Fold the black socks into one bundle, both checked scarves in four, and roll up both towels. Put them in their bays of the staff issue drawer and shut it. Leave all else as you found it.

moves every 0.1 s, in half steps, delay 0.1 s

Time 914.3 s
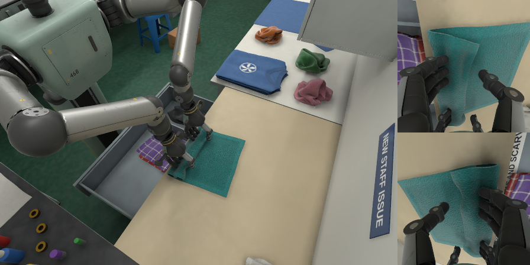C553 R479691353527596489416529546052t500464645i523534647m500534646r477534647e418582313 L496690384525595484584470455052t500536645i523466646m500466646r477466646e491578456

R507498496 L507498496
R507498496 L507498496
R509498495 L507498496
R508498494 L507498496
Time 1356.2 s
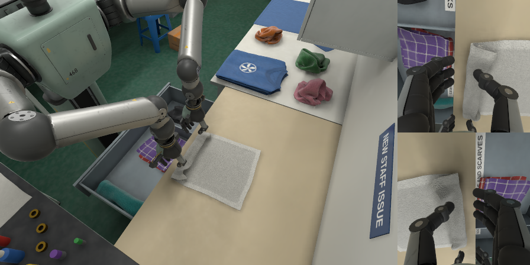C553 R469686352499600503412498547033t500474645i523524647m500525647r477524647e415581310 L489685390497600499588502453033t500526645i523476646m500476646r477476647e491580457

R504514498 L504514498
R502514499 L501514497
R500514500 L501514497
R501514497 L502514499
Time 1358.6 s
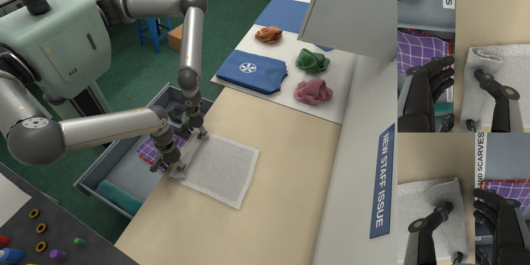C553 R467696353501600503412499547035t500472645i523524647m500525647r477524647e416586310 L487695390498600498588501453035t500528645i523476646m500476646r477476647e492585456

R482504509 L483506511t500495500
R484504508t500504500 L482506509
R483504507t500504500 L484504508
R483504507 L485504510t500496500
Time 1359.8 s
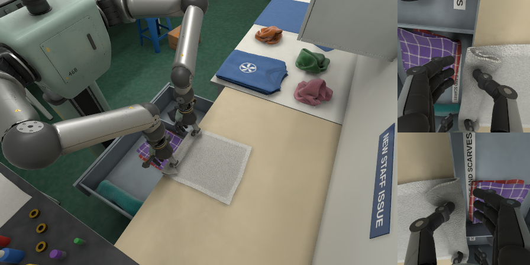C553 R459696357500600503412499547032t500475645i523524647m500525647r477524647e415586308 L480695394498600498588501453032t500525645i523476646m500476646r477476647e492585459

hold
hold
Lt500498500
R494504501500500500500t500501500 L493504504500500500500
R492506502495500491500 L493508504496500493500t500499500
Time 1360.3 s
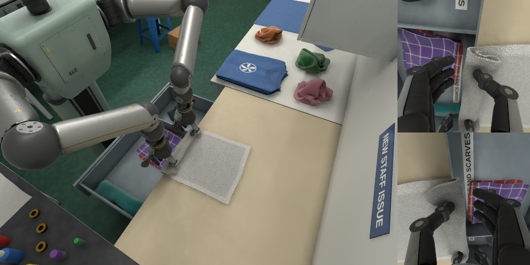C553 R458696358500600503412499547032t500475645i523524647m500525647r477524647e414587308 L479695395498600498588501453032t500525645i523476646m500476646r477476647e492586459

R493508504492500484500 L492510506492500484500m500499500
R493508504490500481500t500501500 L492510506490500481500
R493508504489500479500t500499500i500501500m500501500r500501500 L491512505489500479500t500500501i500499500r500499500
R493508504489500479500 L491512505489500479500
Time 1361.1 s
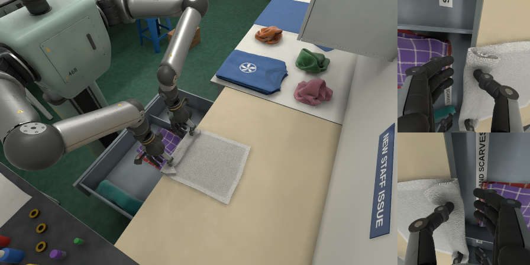C553 R457698358527596489416529546034t500473645i523525647m500526647r477525647e415588309 L478697395524596484585471456035t500527645i523474646m500475646r477474647e492588460

R498506501490500481500 L498510501491500482500r500501500
R498508501490500481500t500499501 L498510501491500482500i500501500
R499506503490500481500 L499510503492500480500
R499506503488500481500 L498510501492500480500
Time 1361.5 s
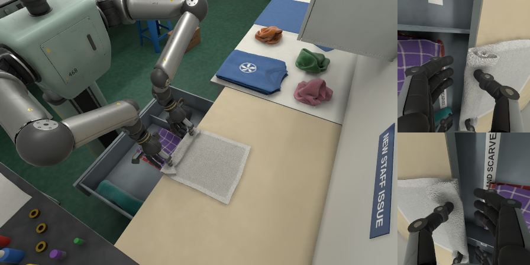C553 R457700358540590482421544543035t500473645i523526647m500526647r477526646e418590312 L478699395538590477580456459035t500527644i523474646m500474646r477474647e492590457

R499506503490500481500t500501501i500498500m500498500r500499501 L498510501491500482500t500499501i500501500m500501500r500502500
R501504502492500484500t500501500i500499500r500500501 L500508500493500486500t500499500r500501500
R502502499494502489500t500506498i500497499m500496499r500498500 L502506499494500489500t500494499i500503499m500503499r500504499e499524494
R502500499494502489500t500504500i500497500m500497500r500497500 L504504498494498489500t500498500i500502500m500503500r500503500
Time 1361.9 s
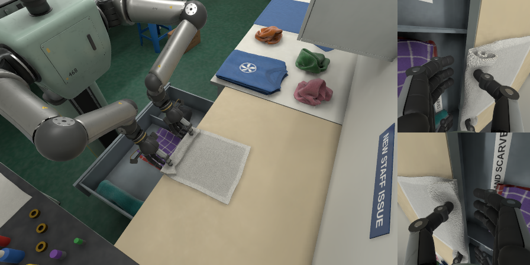C553 R457701358551582475428557540034t500473645i523525647m500525647r477526647e422594317 L478700395549582471573443462034t500526645i523475646m500475646r477476647e491594452

R503500501494500489500t500503500i500499500r500498500 L502504499494498489500i500501500m500501500r500502500
R500502500494500489500t500510497i500496499m500495498r500495498 L502504499496500488500t500492498i500504499m500504499r500505499
R500500500494500489500t500502500i500498500m500497500r500497500 L502502499496500488500t500499501i500502500m500502500r500502500
R503498501496500493500t500504500i500496500m500496500r500495500 Lt500498501i500504500m500504500r500504500
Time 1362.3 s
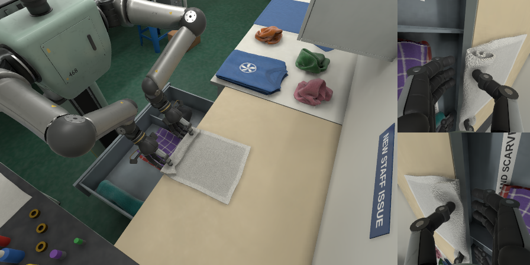C553 R458701358558577472433564538027t500476645i523522646m500521646r477523646e425597321 L479700395556576468568435465029t500523644i523477646m500477646r477479646e490598448

R501498502t500498501i500497501m500497501 L502500499t500503502i500503501m500503501r500504501
R500496500500500500500i500496500m500496500r500496500 L504498498t500503501i500503501m500504501r500504500
R502494499501500502500i500496500m500495500r500495500 L504496498501500502500i500504500m500504500r500505500
R504494498i500495500 Li500505500m500505500r500504500
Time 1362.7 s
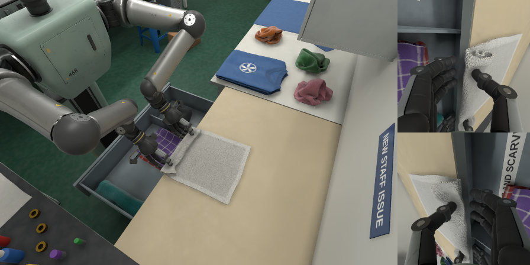C553 R459700357560575470435567537022t500478645i523518647m500517647r477518646e426598323 L480699395558574467566433466025t500524645i523481647m500481647r477483647e490599447

R502494499501500502500i500495500m500495500r500496500e497486495 L501496497501500502500i500505500m500505500r500505500
R500494500i500495500m500496500r500495500 L501494497501500502500i500505500m500505500r500504500
R500494500501500502500t500502500i500499500m500499500r500499500 L500494500501500502500i500505500m500505500
Rt500511497i500496498m500496498r500496498 L498496501501500502500t500494499i500502499m500502499r500503499
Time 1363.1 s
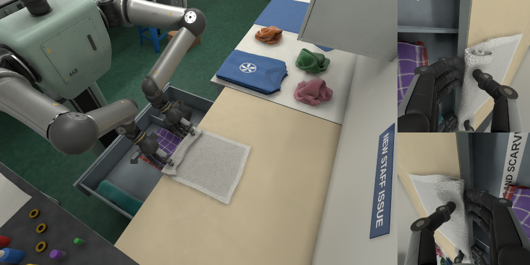C553 R459699357559575471434566537017t500477645i523513646m500512647r477513646e425596322 L481699394557575468567434466021t500525645i523486647m500486647r477488647e490598448

R500498500t500503500i500498500m500499500r500498500 Lt500499500i500501500m500501500r500501500
Rt500504500 Lt500496500i500501500m500501500
Rt500503501 Lt500494500
Lt500493500i500502500
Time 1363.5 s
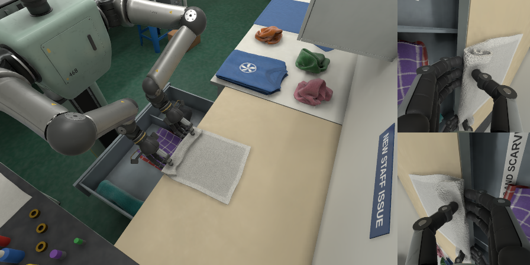C553 R460699357558576471434565537011t500481644i523511646m500510646r477511646e425595321 L481698394556576468568435465017t500523645i523488646m500489646r477490646e490597449

Rt500504500i500496500m500496500r500496500 Lt500495500i500505500m500504500r500504500
Rt500505500i500495500m500495500r500495500 Lt500495500m500505500r500505500
Rt500505500m500495500r500495500 Lt500494500i500505500m500505500r500505500
Rt500506500i500495500m500494500r500495500 Li500505500m500506500r500505500
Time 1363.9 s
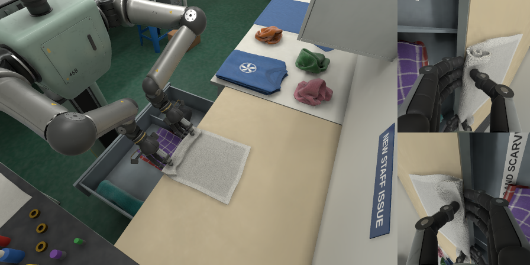C553 R460699357558576471434565537007t500484645i523508647m500509647r477508647e425595321 L481698394557576468568435465011t500520646i523492647m500491647r477492647e490597449

Rt500507499i500495500m500493499r500495500 Lt500498499i500505500m500507499r500506500
Rt500502499i500495500m500492499r500495500 Li500505500m500507499
Rt500508497i500497499m500494498r500497499 Lt500490496i500503498m500506497r500503498
Rt500518492i500493496m500489495r500493496 Lt500479492i500506496m500509495r500507496
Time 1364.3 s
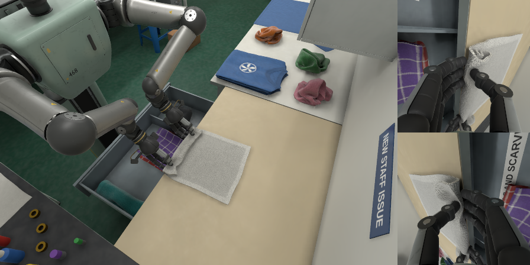C553 R460699357558576471434565537005t500484647i523504647m500507648r477504647e425595321 L481698394557576468568435465009t500521646i523497647m500494648r477497647e490597449

Rt500527487i500489494m500485493r500489494 Lt500471487i500510494m500513493r500510494
Rt500528485i500489494m500484492r500489494 Lt500472486m500514493r500510494
Lt500474487r500509495
Rt500525486i500495497
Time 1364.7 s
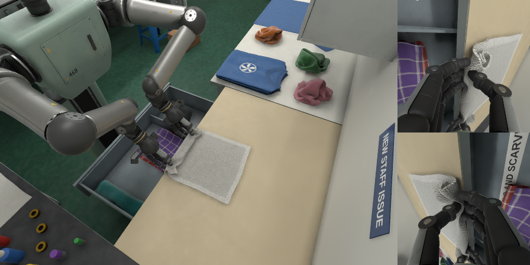C553 R460699357558576471434565537002t500488645i523497643m500507648r477499645e425595321 L481698394557576468568435465005t500516645i523503643m500494647r477500645e490597449

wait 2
R496494502 L496494502
R498488501 L498488501
R499484498 L498486501
R499484498 L498486501
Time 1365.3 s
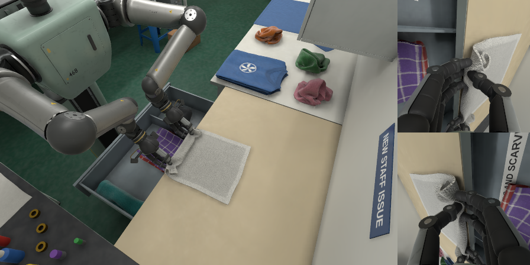C553 R460698357558576471434565537001t500489645i523495642m500508648r477499645e425595322 L481697394557576468568435465004t500515645i523504642m500493647r477500645e490596449

R500484500500500500500i500497499 L500486500
R500486500501500502500 L500486500501500502500
R501488497505500509500 L502486499505500509500
R503490496508500516500 L504488498508500516500
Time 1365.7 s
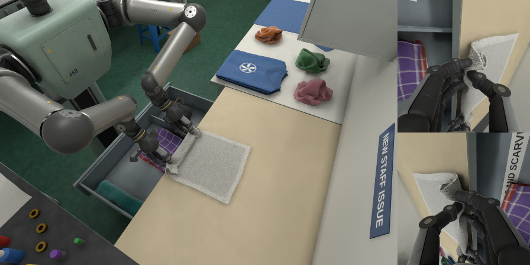C553 R460695357558577472433564537001t500489645i523494642m500508648r477499645e424592321 L481695394556577468568436465004t500514645i523504642m500493647r477500645e491594450

R503488494510500519500t500523487 L505488497510500519500
R504488495511500521500 L505490497511500521500
R504490495511500521500 L505490497511500521500
R506492495511500521500 L506490499511500521500
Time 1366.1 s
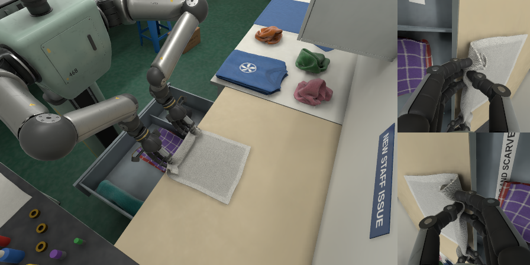C553 R461693356547586477425552542001t500490645i523494642m500508649r477500645e419587313 L482693393545585474576448460004t500514645i523504642m500492647r477500645e492589457

R506492495510500519500 L507492496509500522500
R505492493510498519500 L508494498510500519500
R503494494511498521500 L506492499510500519500
R505494493511500521500e492490493 L505492497511500521500
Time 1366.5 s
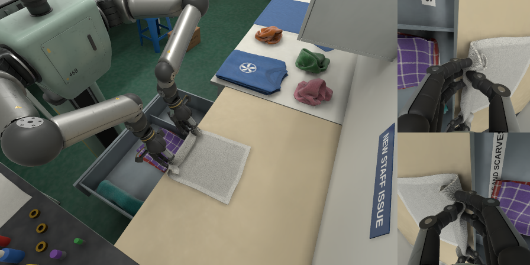C553 R462692356533593485418536544001t500490644i523494642m500509649r477500645e415584309 L483691393531593481582464457004t500513644i523504642m500492648r477499645e492586462

R504494495511500521500 L506494499511500521500
R504494495511500521500 L506494499511500521500
R506496495511500521500 L506494499511500521500
R505496493511500521500 L508494498511500521500e498494488
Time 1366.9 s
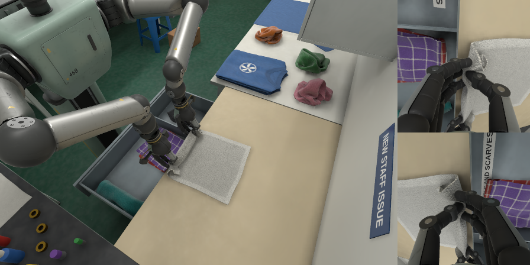C553 R464691355518598493413519546001t500491644i523494642m500509649r477500645e413583308 L484690392516598489587481454004t500512644i523504642m500491648r477499646e492585462

R503498494511500521500 L508496498511500521500
R503498494511500521500 L505496497511500521500
R503498494511500521500 L506498499510500519500
R504498495511500521500 L507498501510500519500
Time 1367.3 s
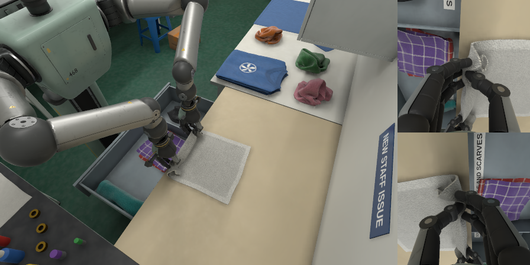C553 R465690354503600501412502547001t500491644i523494642m500510649r477500645e414583309 L486689391500600497588498453003t500512644i523504642m500491648r477499646e492584459

R504500495511500521500 L506498499511500521500
R503500494510500519500 L506498499512500519500
R500500496506500511500 L503498501508500511500
hold
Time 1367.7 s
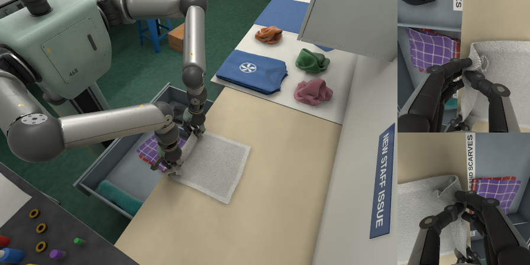C553 R466690354488599510412485546001t500491644i523494643m500510649r477501645e417585312 L487689391486599505587515453003t500511643i523504642m500491648r477499646e491585454

hold
R497498499498500501500
hold
hold
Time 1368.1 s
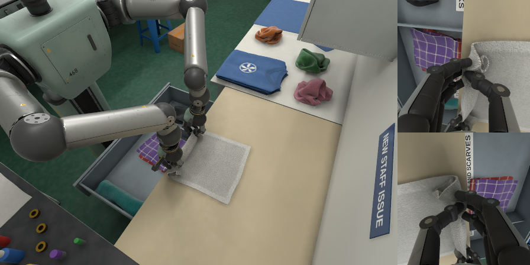C553 R466690354486599511413483545001t500491644i523494643m500510649r477501645e418585312 L487689391484598506587517453003t500511643i523504643m500491648r477499646e491585453

R502500495504500507500 L504500500504500507500
R505502493508500516500 L508502498507500514500
R507502492508500519500 L510502497509500518500
R510502493508500519500 L510502497509500518500
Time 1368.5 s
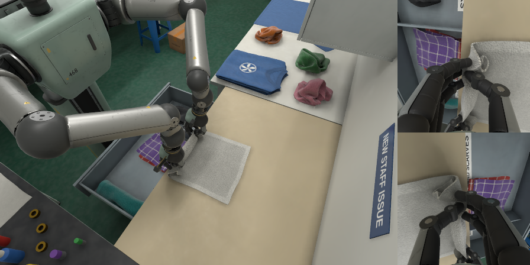C553 R467690353481597513414477545001t500492644i523494643m500510649r477501646e420586315 L488689390479597509585523453003t500511643i523504643m500490648r477499646e490586450

R508502494509500518500 L511500499511500517500e480506440
R506502495509500518500 L511500499511498517500e477498435
R505502493506502515500 L510500497507498512500t500481490
R507502492503502510500t500520489 L510500497504500507500
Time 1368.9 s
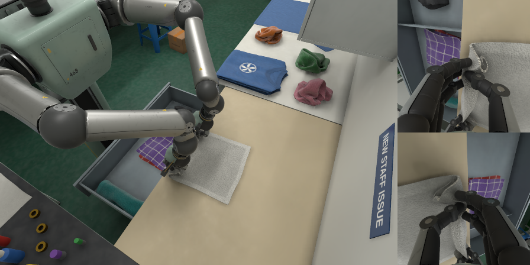C553 R470690352468593520417463542001t500492643i523494643m500510649r477501646e426589323 L490690389466593516581538455003t500511643i523504643m500490648r477499646e487587439

R506504495503500505500 L508502498503500505500
R506504495503500505500 L509502500505500504500
R505506493501500506500e523510544 L510504497505500504500
R505504493500500504500e517506541 L510504497502500504500
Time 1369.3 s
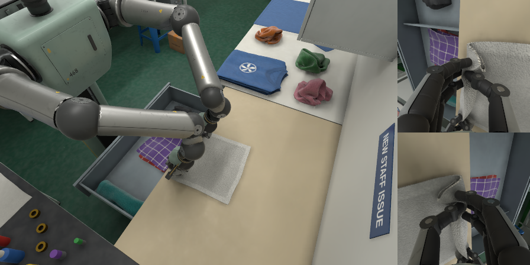C553 R472691351463590523420457541000t500492643i523494643m500510649r477501646e430591330 L492690388461590518579543456003t500511643i523504643m500490648r477499646e484589432

R506502495e514504527 L508504498
R506504495498500496500e505506513 L507504501499500498500
R504504495497500495500e500504504 L507504501499500494500
R504506495 L506504499
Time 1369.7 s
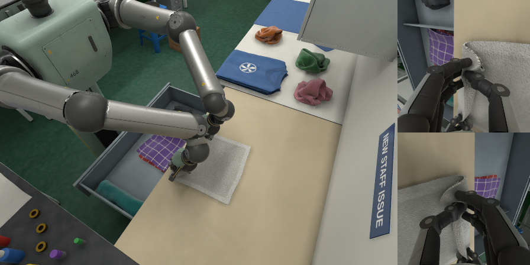C553 R474691350462590523420456541000t500492643i523494643m500510649r477501646e432591335 L494691387460590519578544456003t500510643i523504643m500490648r477499646e481591428

R503510496496500497500 L504508500498498496500
R504506495495500496500 L509504500497498495500
L504504503498500496500
R498500496
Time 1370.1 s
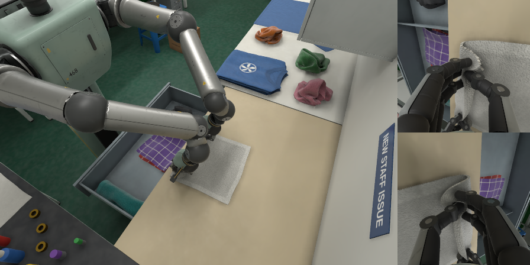C553 R476693349465591521419459541000t500492643i523494643m500510649r477501646e432591335 L496692386463591517580541456003t500510643i523504643m500490648r477498646e482591429

R496500497
hold
hold
R499500498498502496500t500514493i500502500m500484493r500494497 L502500504500500496500t500486493i500499500m500514493r500506496
R500500496495502491500t500506498i500508502m500492495r500501499 L502500504498500492500t500494499i500491503m500506497r500498499
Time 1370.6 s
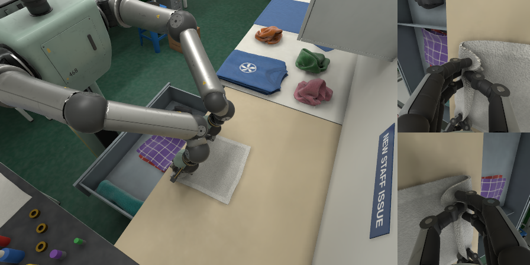C553 R476693349465591521419459542000t500492643i523494643m500510649r477501646e432591335 L496692386463591517580541456003t500510643i523504643m500490648r477498646e482591429

R500500496493500486500t500496501i500516504m500500497r500509501 L502500504493500488500t500502502i500485504m500499498r500491501
R500498496489500483500t500498502i500512504m500497497r500506501 L500500504491498482500
R501498497489502483500t500494502i500514503m500499497r500508500 L499500503490498481500t500504502i500487503m500500498r500492500
R502498499491502482500i500505501m500498498 L500498500491500482500i500492501m500501498
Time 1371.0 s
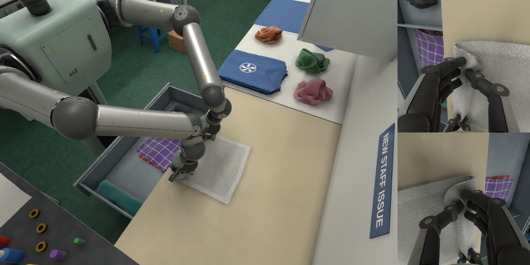C553 R477693348473595517416469544004t500490644i523506646m500512648r477508647e428589327 L497693386471595513583532455007t500512644i523493646m500487648r477491647e486588436

R502498499492500484500t500493501i500505500m500501498r500508500 L500498500492500484500t500504500i500496500m500499498
R502498499492500484500t500495501i500501500m500500499r500502501 L501498497492500484500t500503500i500500499m500500499r500499500
R502498499492500484500t500493500i500503500m500503499r500502500 L502500499492500484500t500505500i500499500m500498500r500499500
R502498499493500486500t500498500i500502500 L502498499493500486500t500503500m500498500r500499500
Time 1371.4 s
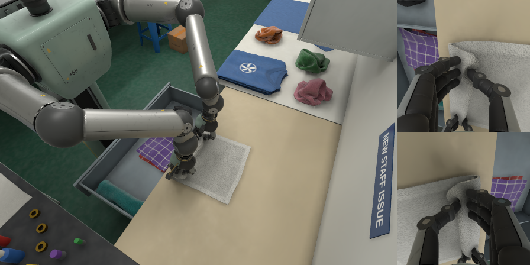C553 R478693348485598510413482546010t500485645i523513647m500512646r477514647e424586321 L498693386483598507587518453011t500515645i523486647m500487646r477486647e489586444

R502498499493500486500t500498500i500503500m500504500r500502500 L500498500493500488500i500498500m500496500r500498500
R502498499495500487500m500504500 L502498499493500488500i500498500r500498500
R504498498496500488500t500499499i500503500m500504500r500503500 L502500499493500488500t500501500i500497500m500496501r500497500
R504498498494500489500r500502500 L504498498494500489500m500497501r500498500
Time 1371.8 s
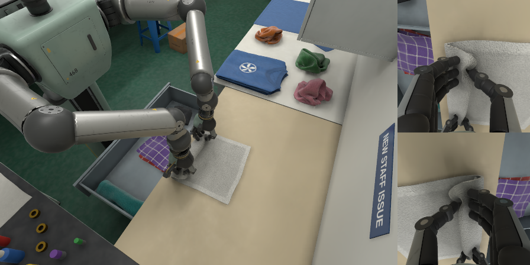C553 R479693347495600505412493547017t500482645i523515647m500516646r477516647e421585317 L499693385493600501588507453017t500518645i523484647m500484646r477484647e490585449

R502498499494500489500t500498500i500503500m500504501r500503500 L504498498495500491500t500502500i500497500m500496501r500497500
R502500499495502491500t500498500 L502500499495498491500i500499500r500499500
R502500499493502488500t500497500i500503500m500504501r500504500 L502500499493500488500t500503500i500498500m500496500r500498500
R502500499492500484500 L502500499492500484500t500502500i500499500m500498500r500499500
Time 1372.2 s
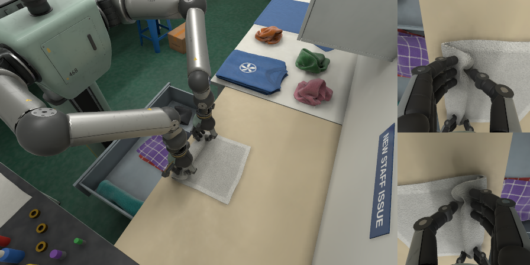C553 R480693347503600502412502547022t500481645i523518647m500520646r477519647e420584315 L500693385500600497588498453022t500519645i523481647m500480647r477481647e490584451

R504500498491500482500t500496500i500503500m500504500r500504499 L502500499491500482500t500504500i500497500m500496500r500497500
R504500498492500484500t500498500m500502500 L502500499492500484500t500501499i500499499m500498500r500499499
R503500496492500484500t500497500i500504499m500503500r500503499 L504502498493500486500t500504499i500496499m500496500r500496499
R504502498493500486500i500504500 L504502498493500486500t500502500i500498500m500498501r500498500
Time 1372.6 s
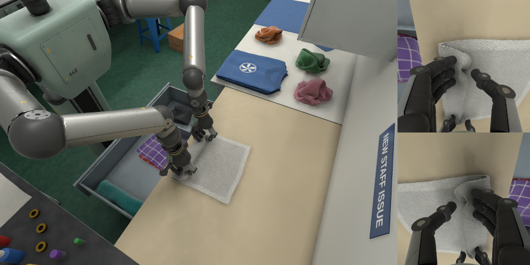C553 R481693346514599496413515547029t500477645i523521647m500524646r477524646e418583312 L501693384512599491587485454028t500522645i523479647m500477646r477479647e491584455

R504502498493502488500t500496500i500505499m500503500r500503500 L504502498493500486500t500504500i500495500m500496500r500495500
R504502498493500488500i500504500 L504502498493500488500i500496500m500496500r500496500
Rm500502501r500502501 L502502499i500496500m500497500
Rm500500501 Lr500498500
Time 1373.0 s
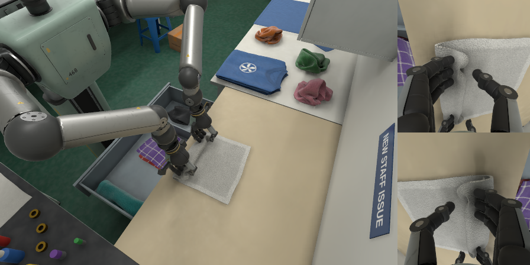C553 R482693346524597491415525546035t500474645i523526646m500527646r477527646e417583311 L502692383522597486585474455034t500525645i523475646m500473646r477474646e491584457

Rr500500501 Lm500500501
Rm500499501
Ri500501501m500498501r500499501 Li500500501m500501501
Ri500500501 Lm500501501r500500501
Rm500498500r500499500 Li500501501m500502501
R501500497501502502500m500498500r500499500 L500500500501500502500i500501500r500501501
R501494497503502505500t500501500m500497500r500498500 L500494500502500504500i500501500m500501500
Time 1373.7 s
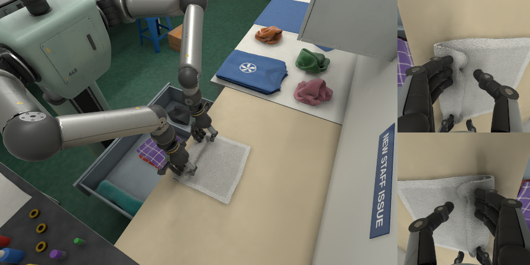C553 R482693346525596490415526546036t500473645i523526647m500527647r477526647e417583311 L502692383522596486585474455036t500526645i523474647m500473647r477474647e491584457

R499490498502500508500i500499500 L500490500504500507500m500502500r500501500
R498488501502500508500 L500488500505500509500i500501500r500501500
R498486501504500507500 L498486501504500507500m500502500
R498484501504500507500i500499500m500498499 L496484502504500507500i500501500m500502500r500501500
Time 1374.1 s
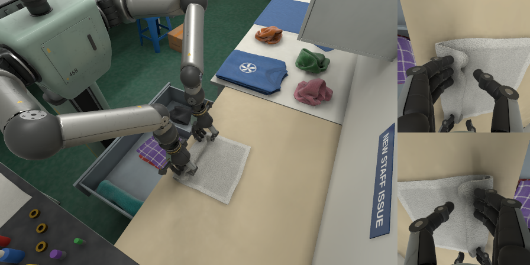C553 R482691346519598492414521547033t500474645i523526647m500525647r477525647e417582312 L502691383517598488586479454034t500526645i523474647m500474647r477474647e491583456

R497484499504500507500m500499500 L497484499504500507500m500501500
R498486501505500509500m500500499 L497484499505500509500
R500488500505500509500m500501500 L498486501505500509500
R498488501504498507500 L498486501504500507500
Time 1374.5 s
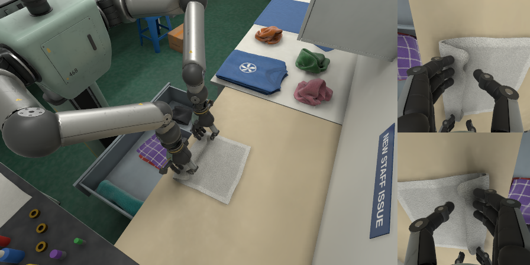C553 R482688345514599495413514547032t500474645i523525647m500524647r477525647e417581312 L502688383512599491587486454033t500526645i523475647m500476647r477475647e491581456

R491490505504498507500 L491490505504500507500
R481492510504500507500 L482494509504500507500
R475496513503500505500 L477496512503500505500
R475496513503500505500 L475496513503500505500
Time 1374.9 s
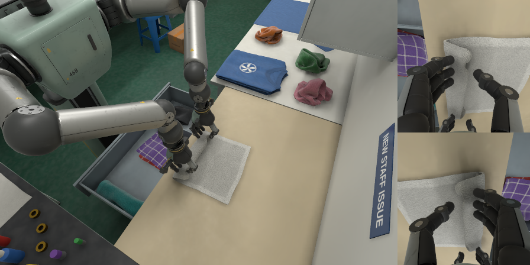C553 R480686347508600498412508547032t500474645i523525647m500524647r477525647e417580313 L500686384506600494588492453033t500526645i523475647m500476647r477475647e491580455

R477496512503500505500 L475496513503500505500
R475496513503500505500 L475498513503500505500e498496496
R475498513503500505500e496494497 L475498513503500505500
R475498513503500505500i500499500 L475496513503500505500t500499500i500501500r500501500
